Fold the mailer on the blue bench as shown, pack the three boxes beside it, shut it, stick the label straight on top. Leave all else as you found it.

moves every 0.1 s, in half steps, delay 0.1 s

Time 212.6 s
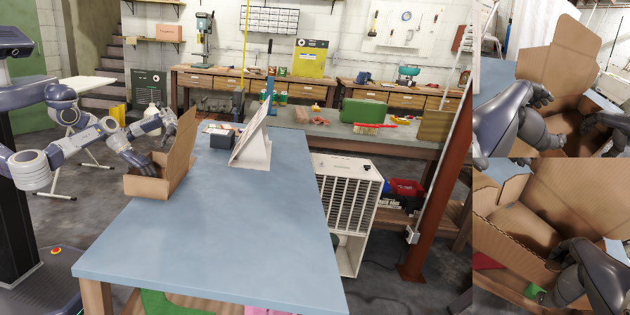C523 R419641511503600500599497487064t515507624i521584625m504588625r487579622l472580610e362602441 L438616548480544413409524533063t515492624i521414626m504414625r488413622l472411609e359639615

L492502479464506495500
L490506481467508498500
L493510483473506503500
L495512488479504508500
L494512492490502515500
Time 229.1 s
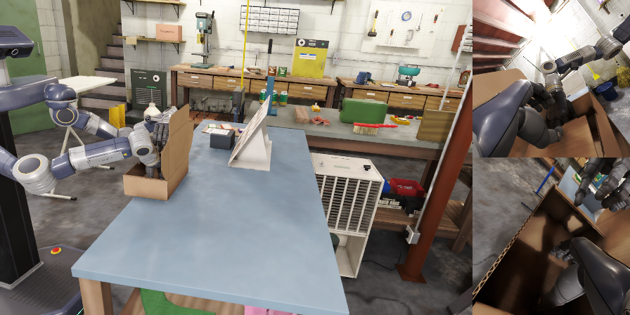C523 R434641505506600500521499598089t515494625i521597626m504598625r487600621l472599605e363607445 L430611531501570429499571570042t514480624i521423625m504423625r488422622l473420609e371635606

L498468571503492500500
L500482581503490500500t501503500e481484536
L502496585503490500500t501502500
L501504576504490501500
L499506561501492501500
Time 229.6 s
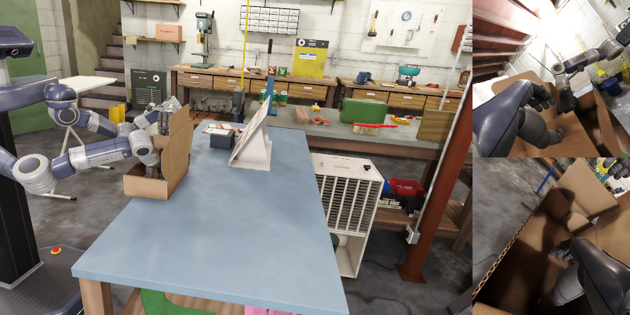C523 R434641505506600500521499598089t515494625i521597626m504598625r487600621l472599605e363607445 L430605550506571430494570571046t515485624i521423625m504423625r488422622l473420609e367631614

L499504540501494501500t500499500
L499504516
hold
hold
hold
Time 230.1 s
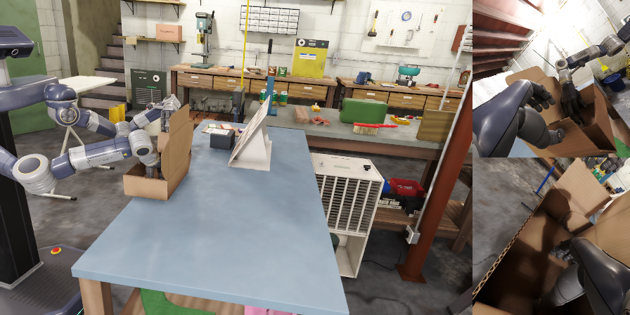C523 R434641505506600500521499598089t515494625i521597626m504598625r487600621l472599605e363607445 L430606560509572432490569572046t515484624i521423625m504423625r488422622l473420609e364632617

L504500520t500498500r500506500l500506500
L507504544t501489499i500505500m500502500e495488512
L505516569499498499500t502477495i499512498m500506499r500503500l500503500e484492518
L500530581499494499500t500498500i500502500m500503500
L496550571497490500500t500495500i500504500m500503500
